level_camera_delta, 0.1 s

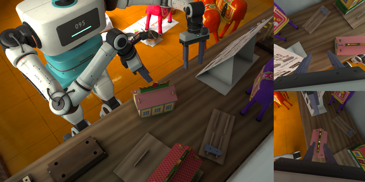R 46 711 667, 45 88 14, 30 0 -95, 36. L 272 748 784, 11 96 -25, -92 0 -40, 70. Base. Camera 951, 0 77 63, 100 0 0

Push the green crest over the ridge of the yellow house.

done
